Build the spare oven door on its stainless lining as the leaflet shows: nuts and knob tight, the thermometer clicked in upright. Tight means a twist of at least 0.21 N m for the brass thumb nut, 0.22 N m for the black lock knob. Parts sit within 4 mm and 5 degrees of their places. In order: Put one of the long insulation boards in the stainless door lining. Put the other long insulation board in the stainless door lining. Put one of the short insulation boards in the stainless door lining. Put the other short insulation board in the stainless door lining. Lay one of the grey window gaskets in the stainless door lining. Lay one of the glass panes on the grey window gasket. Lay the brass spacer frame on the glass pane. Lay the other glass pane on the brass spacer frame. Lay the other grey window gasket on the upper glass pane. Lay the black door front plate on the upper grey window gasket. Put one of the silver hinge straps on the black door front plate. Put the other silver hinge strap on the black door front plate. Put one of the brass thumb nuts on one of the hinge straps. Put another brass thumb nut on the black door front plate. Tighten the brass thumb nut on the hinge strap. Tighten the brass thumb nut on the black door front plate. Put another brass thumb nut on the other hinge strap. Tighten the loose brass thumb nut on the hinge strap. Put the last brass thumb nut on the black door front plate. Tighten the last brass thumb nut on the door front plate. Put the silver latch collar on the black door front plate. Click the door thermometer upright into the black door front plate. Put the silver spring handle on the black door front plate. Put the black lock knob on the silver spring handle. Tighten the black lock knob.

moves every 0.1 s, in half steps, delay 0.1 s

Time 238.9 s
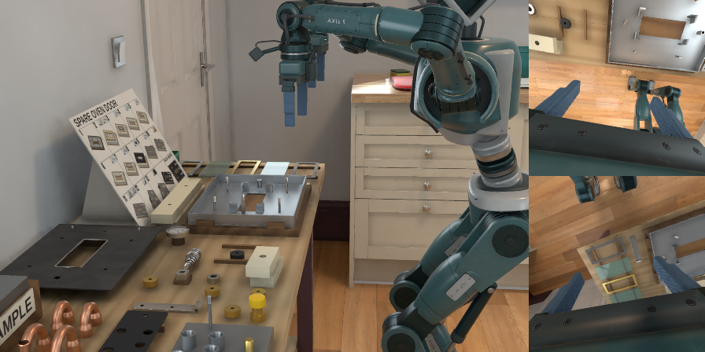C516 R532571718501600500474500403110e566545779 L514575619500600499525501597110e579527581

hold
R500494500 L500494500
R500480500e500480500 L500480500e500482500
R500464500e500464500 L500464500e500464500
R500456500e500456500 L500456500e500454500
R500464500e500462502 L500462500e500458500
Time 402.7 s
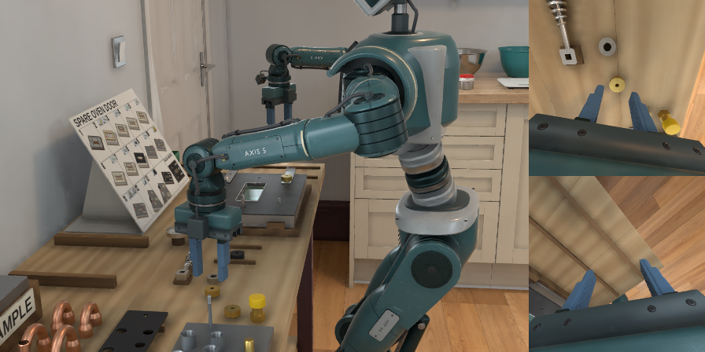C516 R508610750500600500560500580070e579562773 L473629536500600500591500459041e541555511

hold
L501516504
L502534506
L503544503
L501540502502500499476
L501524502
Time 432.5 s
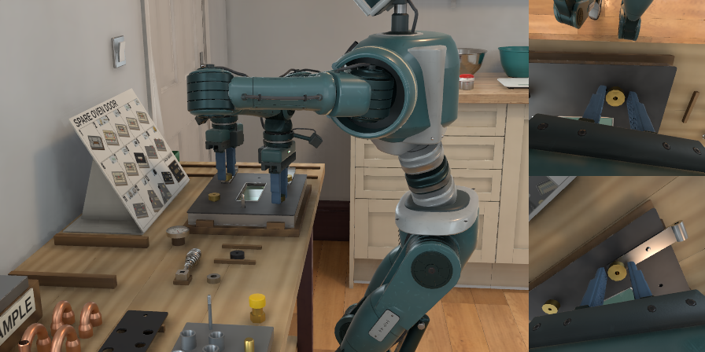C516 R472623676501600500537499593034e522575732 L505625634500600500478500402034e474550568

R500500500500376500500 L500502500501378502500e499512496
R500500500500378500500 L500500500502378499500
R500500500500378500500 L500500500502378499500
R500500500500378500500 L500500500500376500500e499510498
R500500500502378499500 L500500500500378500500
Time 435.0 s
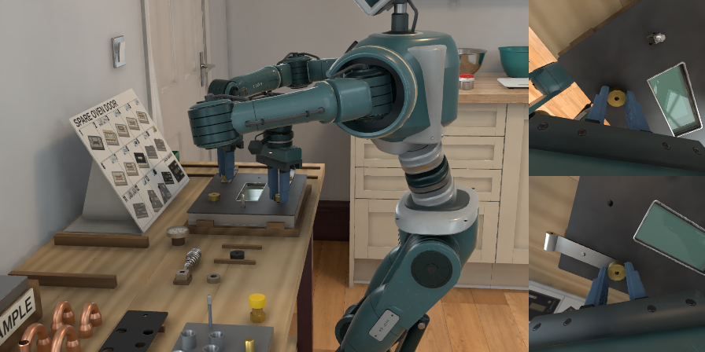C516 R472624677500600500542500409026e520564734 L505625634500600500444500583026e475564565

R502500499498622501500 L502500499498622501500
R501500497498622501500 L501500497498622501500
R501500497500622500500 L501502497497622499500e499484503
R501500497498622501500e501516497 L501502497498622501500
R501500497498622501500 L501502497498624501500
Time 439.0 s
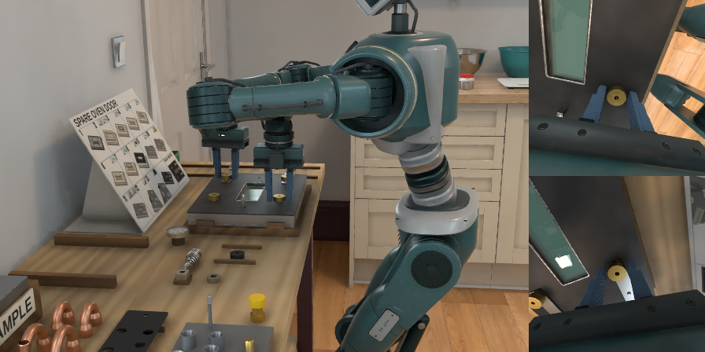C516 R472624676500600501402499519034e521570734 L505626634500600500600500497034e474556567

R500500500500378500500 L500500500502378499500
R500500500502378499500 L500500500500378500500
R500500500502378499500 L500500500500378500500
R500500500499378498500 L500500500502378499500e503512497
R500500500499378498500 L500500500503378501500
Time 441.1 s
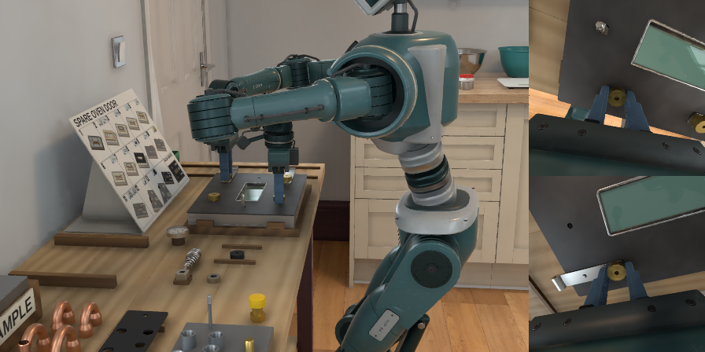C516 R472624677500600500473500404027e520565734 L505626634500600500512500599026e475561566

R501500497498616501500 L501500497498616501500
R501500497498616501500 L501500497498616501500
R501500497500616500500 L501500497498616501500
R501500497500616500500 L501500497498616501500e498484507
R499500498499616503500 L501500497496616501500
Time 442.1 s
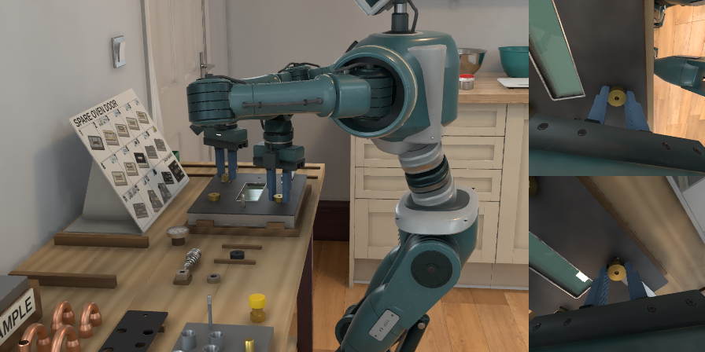C516 R472624677500600500427500568027e521571733 L505626634500600500583500444025e474554567

R499500498501578502500 L501500496498576501500
R499498498501576502500 L501500496498578501500
R499498498500578500500 L499500496498578501500
R499498498500578500500 L499500496498580501500
R499498498499574503500 L499500496499576503500e500486506
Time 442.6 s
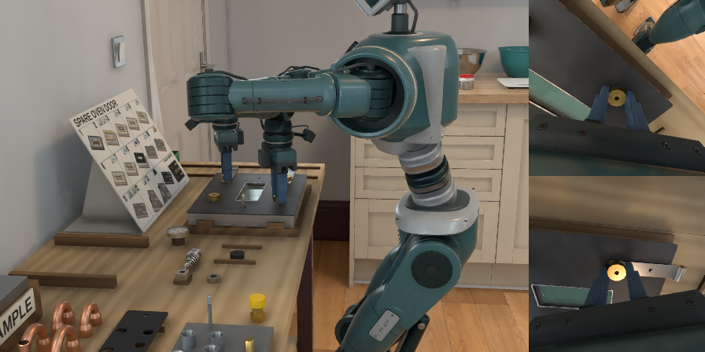C516 R473624677501600500488500599027e521573733 L505626634501600501528500404025e474552568

R500500500500476500500 L502500499500474500500
R502500499
hold
hold
hold
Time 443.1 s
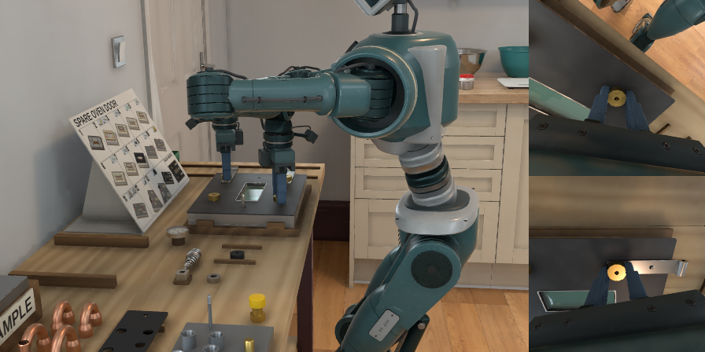C516 R473624677501600500491500600026e521573733 L505626634501600501525500403025e474552568

R500500500500530500500
R500500500500562500500
R500500500500578500500
R500500500500484500500 L500500500500500500500
hold
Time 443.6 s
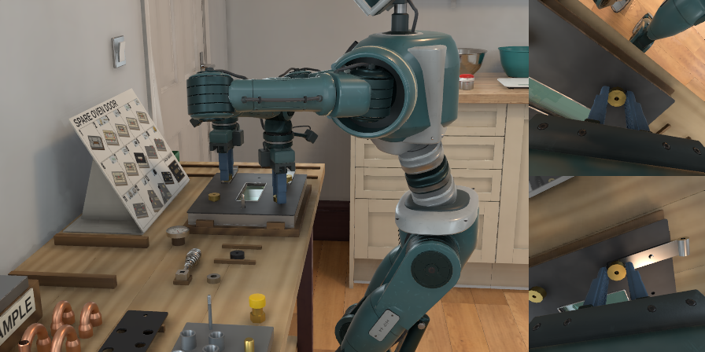C516 R473624677501600500527500596028e522574733 L505626634501600501525500403025e474552568

hold
hold
hold
R500500500500528500500 L500500500500526500500
R500500500500556500500 L500500500500550500500
R500500500500572500500 L500500500500564500500
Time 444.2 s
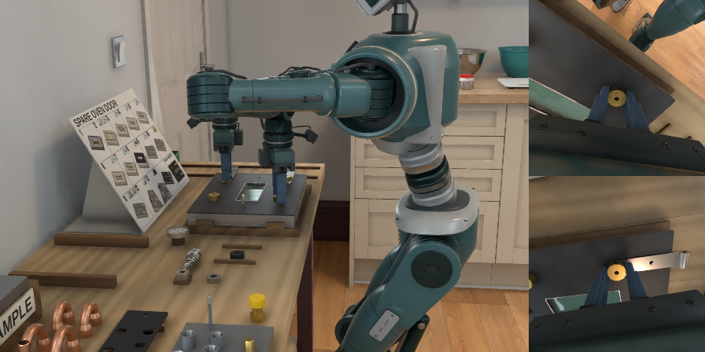C516 R473624677501600500510500599027e521574733 L505626634501600500520500402026e474552568

R500500500500572500500 L500500500500566500500
R500500500500572500500 L500500500500566500500
R500500500500566500500 L502500499500566500500
R500500500500542500500 L502500499498566501500e498488507
L500500500498560501500
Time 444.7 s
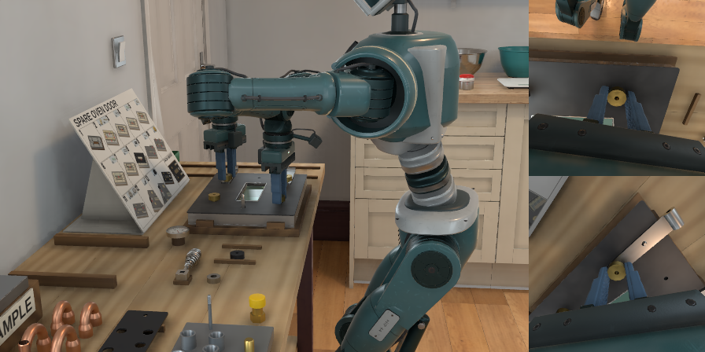C516 R473624676501600500567500575026e522576732 L505626634501600500464501407027e474551568

L498500501500538500500
hold
hold
hold
R500500500500502500514 L498500501500502500515
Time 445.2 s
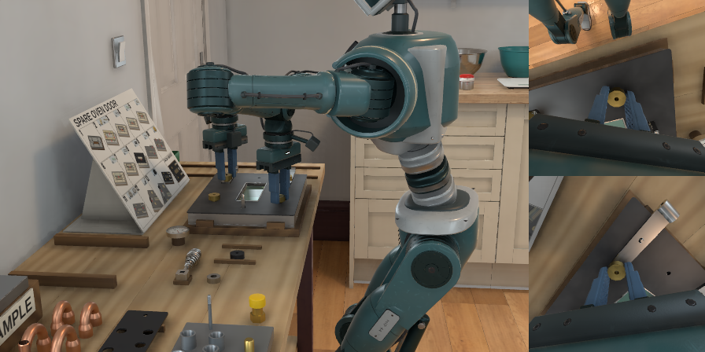C516 R473624676501600500571500570026e522576732 L505626634501600500439500420026e474549569

R500500500500502500509 L498500501500502500509
L500500500
hold
R500490500 L502490499
R500472500501500502500 L500470500499500503500
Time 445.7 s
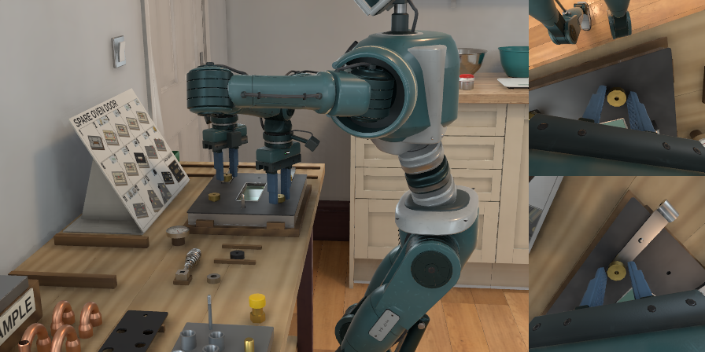C516 R473624676501600500572500569035e522576732 L505625634501600500439500421035e474549569

R507460514 L495462487
R519460542 L487468464500496500500
R532466573 L475484435500492500500
R546476600e559472587 L463498409500488500500
R554482617500500500535e580472599 L457508392500486500505
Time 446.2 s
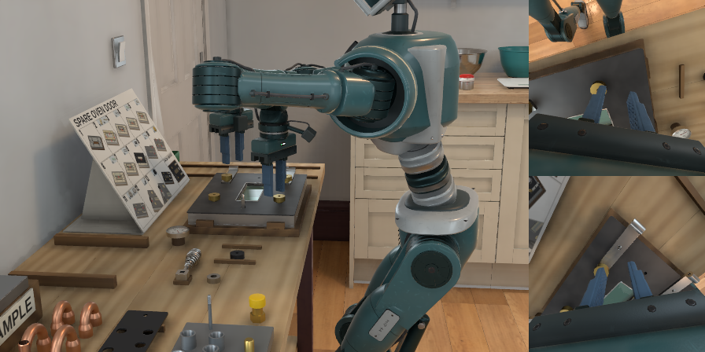C516 R477615687500600500572500569035e526573740 L501619624500600500442500419035e478546559

R558484622 L453512385500486500500
R557486620 L453512385498486501500
R557486620 L453514385498486501500
R558486622 L452514383497486499500
R558484622 L452512383497486499500
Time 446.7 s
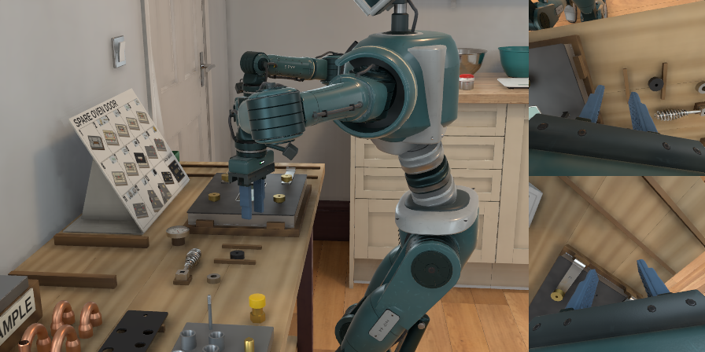C516 R492611719499600499572501569067e549568762 L490622595500600500453500412040e503553525

R555486620 L452512383498486501500
R555488619 L452512383500486500500
R549496602 L453514385500486500500e579524476
R535510575 L452516388498486501500e555522487
R519516542 L458520405498488501500
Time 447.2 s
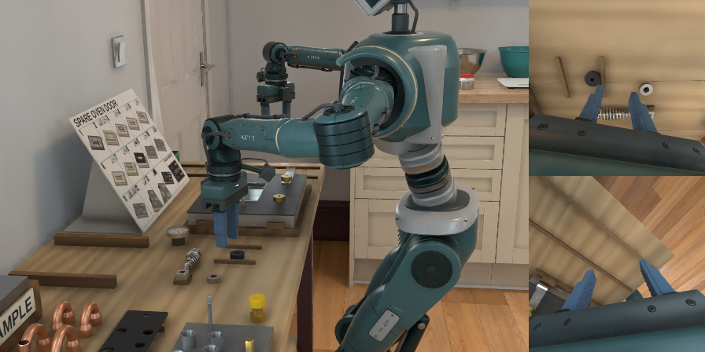C516 R506608748499600499572501569070e575564772 L478625564501600500464501407040e529560513

R508510516 L472526433498492501500
L485524465
R500500500 L493512487498498501500
hold
L500500500
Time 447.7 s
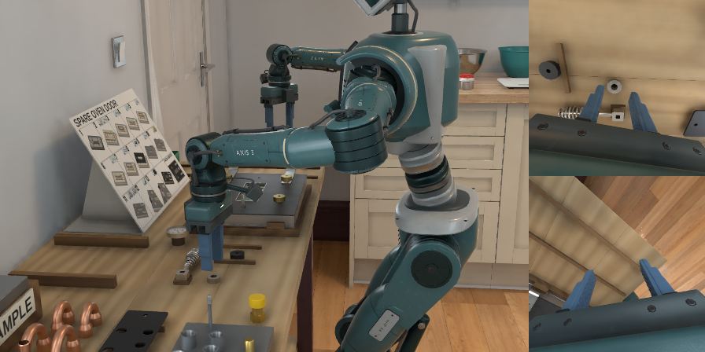C516 R508610751500600499572501569070e579563773 L473630552501600499469499405040e534561512

hold
R500500500 L500510500
L499526504
L499536504
L499536503
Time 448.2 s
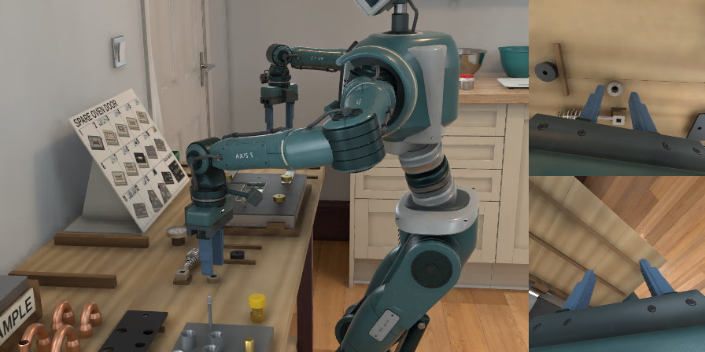C516 R508610751500600500572501569070e579563773 L473633552501600499469499405040e533561512

L500526500503500501476
L500512500
hold
hold
hold
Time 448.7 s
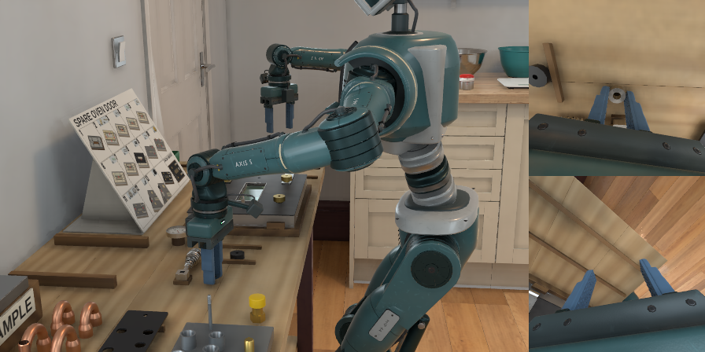C516 R508610751500600500572501569070e579563773 L473638552500600500469500405025e532560512

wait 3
L501488510
L504468528
L510456558
L515456590
L519462612
L521466618
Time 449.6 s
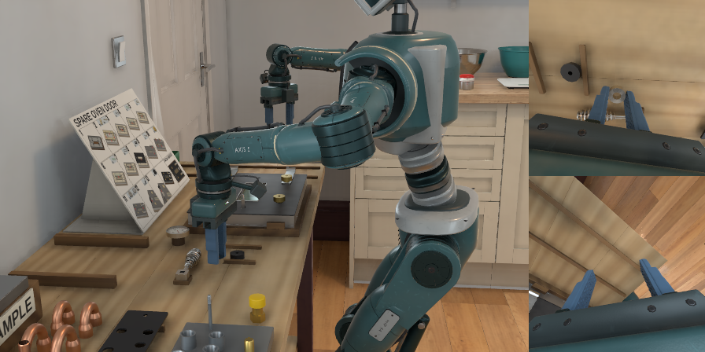C516 R508610751500600500572501569070e579563773 L475630564500600500469500405025e527559513

L521466620500500500500
L521466620e399466557
L521466620e395458569
L519466619e398456585
L521468618
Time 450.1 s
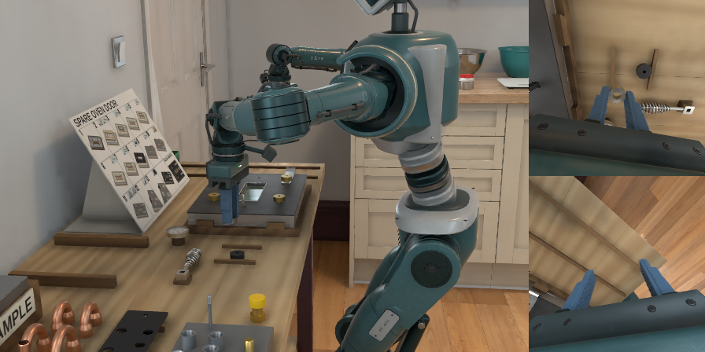C516 R508610751500600500572501569070e579563773 L480621595500600499469499405025e502551526

L520468616
L517474602
L512490574
L507502544
L502510518500500500500
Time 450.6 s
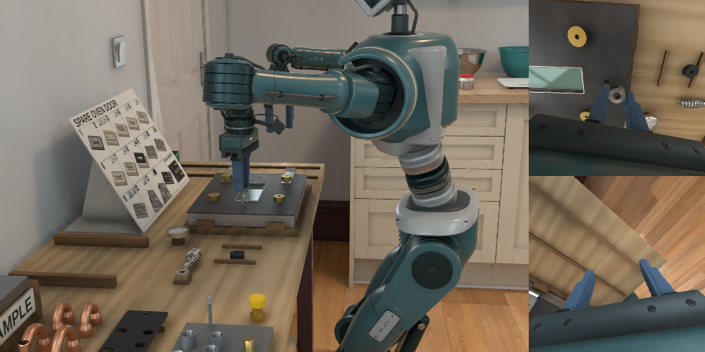C516 R508610751500600500572501569070e579564773 L484614623500600499469499405025e483543550

L499510504
hold
hold
hold
L500502500
L499506503
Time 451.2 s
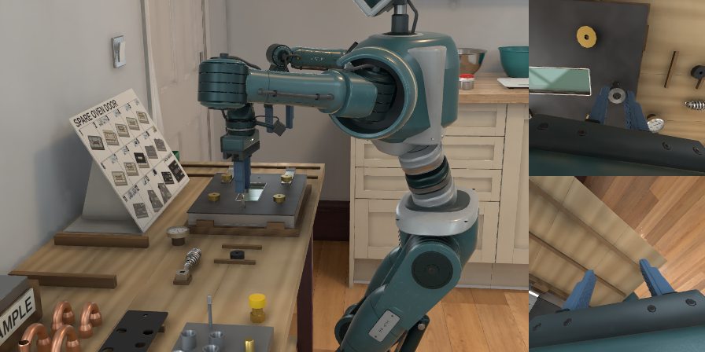C516 R508610751500600500572501569070e579564773 L484616625500600499469499405025e481544553

L499508503
L499510503
L500512500
L500512500
L500512500
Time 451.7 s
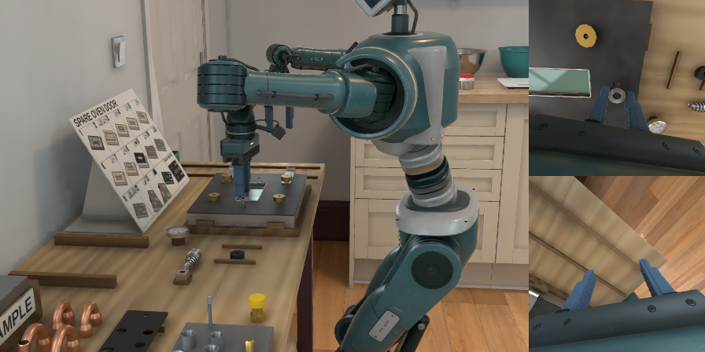C516 R508610751500600500572501569070e579564773 L484619625500600499469499405025e480545553

L500512500
L500512500
L500512500
L500512500e498498501
L500510500
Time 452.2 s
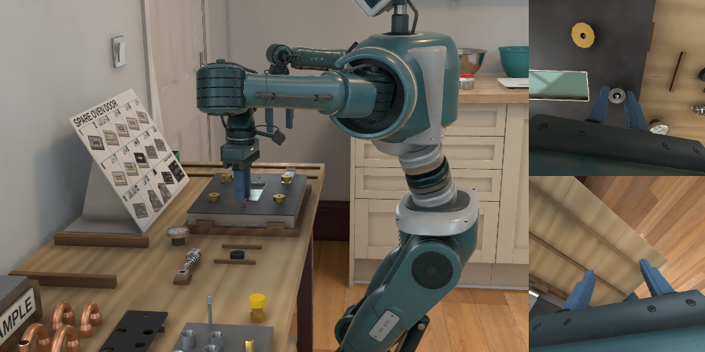C516 R508610751500600500572501569070e579564773 L484622625500600499469499405025e480546554

L500510500
L500512500
L500512500
L500512500
L500510500
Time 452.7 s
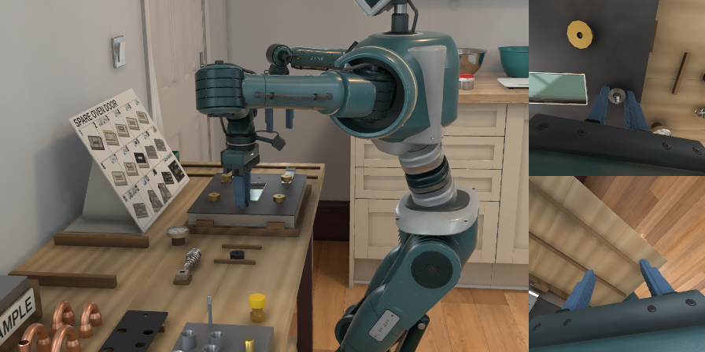C516 R508610751500600500572501569070e579564773 L484625625500600499469499405025e479547555

L500506500
hold
hold
L500500500
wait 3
L500500500500500500515
L500500500500500500511
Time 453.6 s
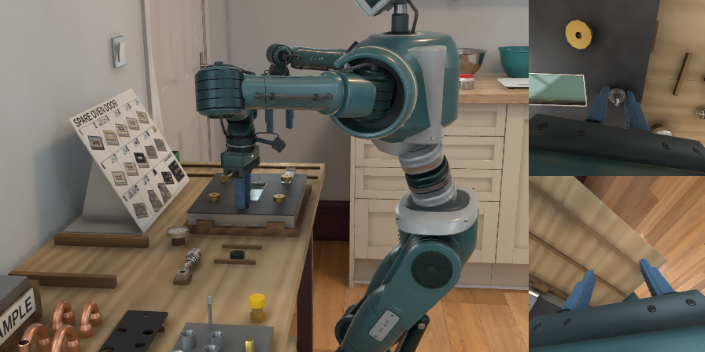C516 R508610751500600500572501569070e579564773 L484625625500600499469499405026e479548555

hold
hold
hold
L500490500
L497478499
L481460494
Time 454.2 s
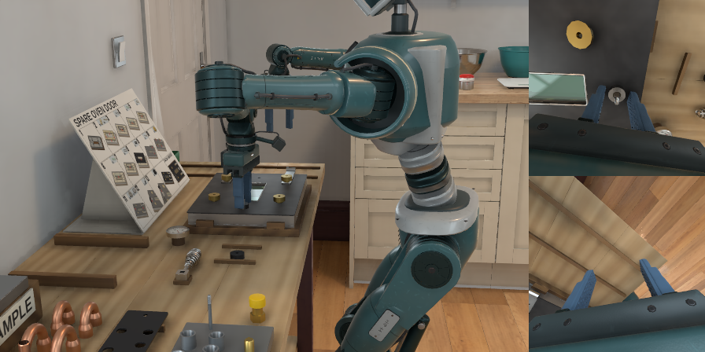C516 R508610751500600500572501569070e579564773 L484624625500600499469499405036e479547554

L456452484
L420468473
L394496459499500498530
L386512447
L394516440500500500500e514510474
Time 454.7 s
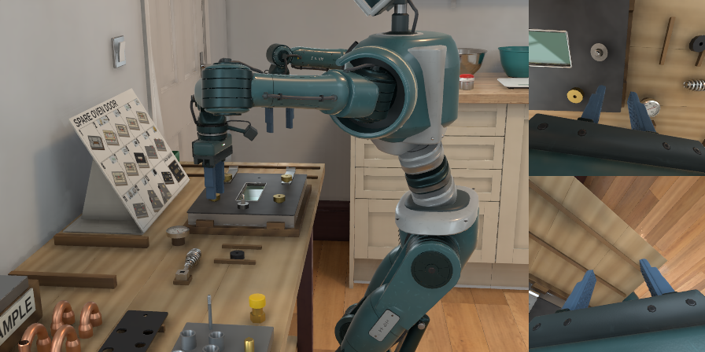C516 R508610751500600499572501569070e579564773 L466618618501600499469500405041e483546549

L423516438501500502500e517504475
L450516441
L470520451
L480528461
L489524476
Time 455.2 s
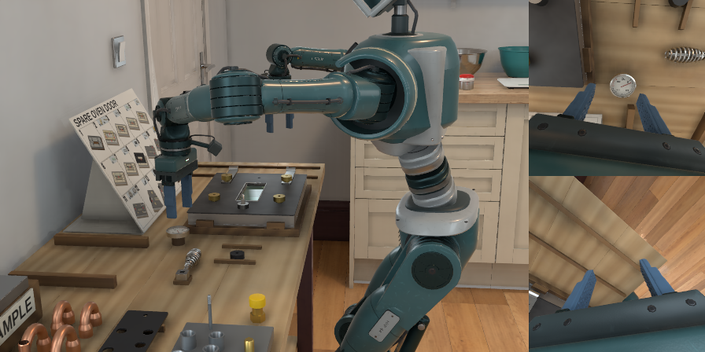C516 R508610751500600500572501569070e579564773 L451622605500600500469500405066e487548542

hold
hold
hold
hold
L500518500
L499534503
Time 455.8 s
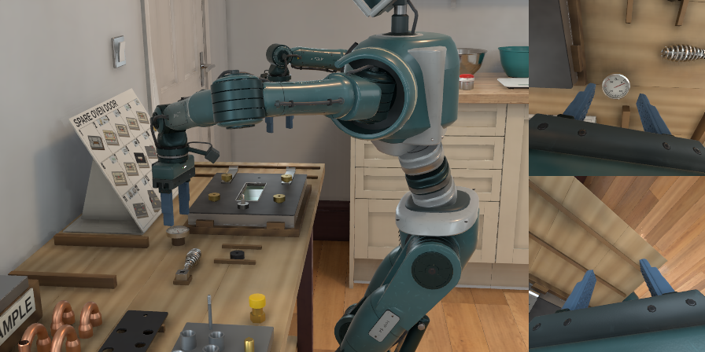C516 R508610751500600500572501569070e579564773 L450625602500600499469499405066e488550541

L498542501
L498536501500500500473
L502522499
hold
hold
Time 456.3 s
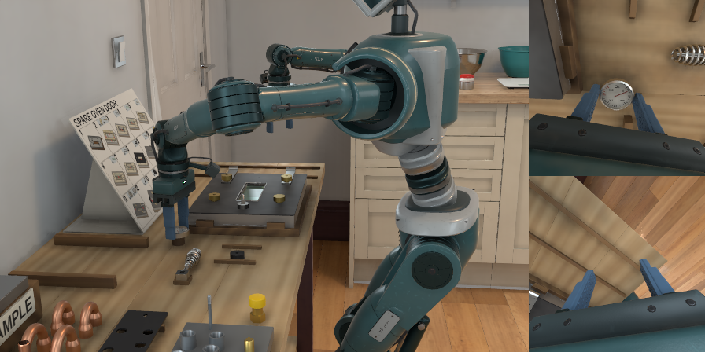C516 R508610751500600500572501569070e579564773 L449633602500600499469499405053e486553542

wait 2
L500496500
L500472500
L501442502
L509418518e504468499
L521414541e494464513
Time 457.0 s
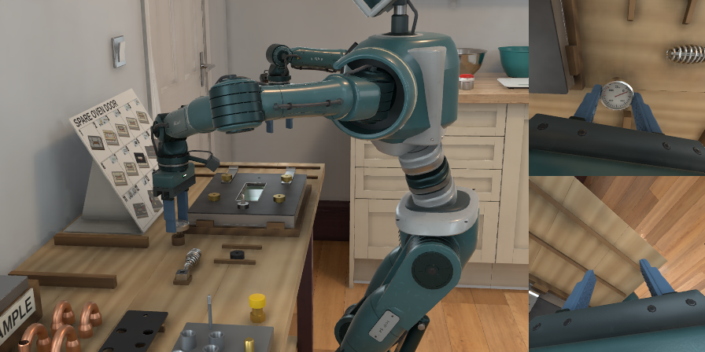C516 R508610751500600500572501569070e579564773 L450627602500600499469499405048e487551541

L539440573e477468538
L552472600e464480560
L560494615e456486579
L561500618e456488592
L563502618e461488599
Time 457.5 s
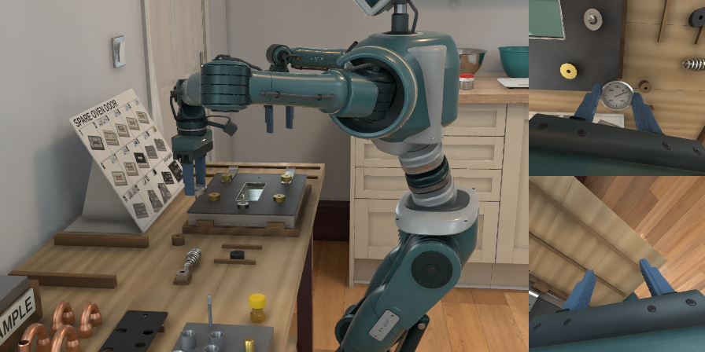C516 R508610751500600500572500569070e579564773 L460614622500600499469499405048e481544553

L562502616e467490605
L561502618e474494611
L559500619e482496617
L561500618e491498618
L560502617e501502623
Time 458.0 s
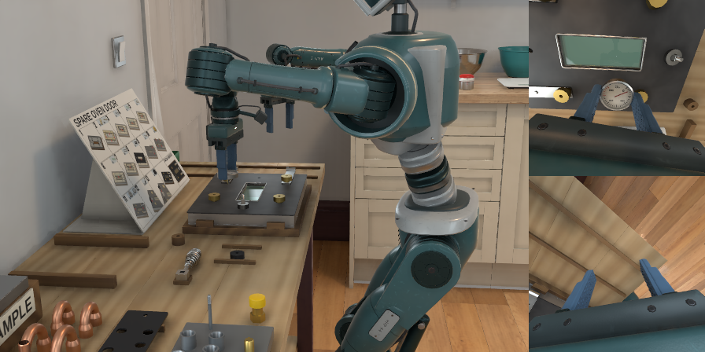C516 R508610751500600500572501569070e579564773 L476615653500600499469499405048e473542581

L560504615e510504617
L556506610
L545512584
L528522556
L511522526
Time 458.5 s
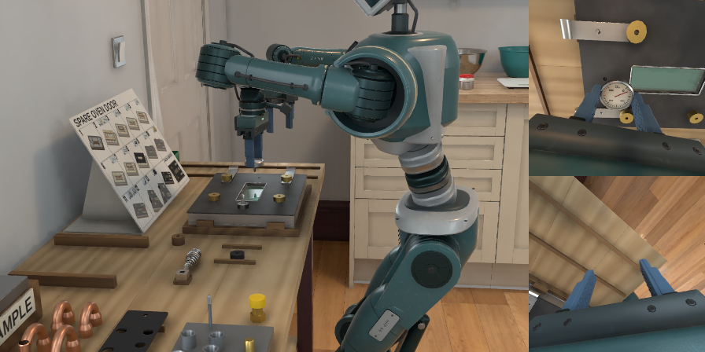C516 R508610751500600500572501569070e579563773 L490616682501600499469499405048e476544611

L503516508
L500508500
hold
hold
hold
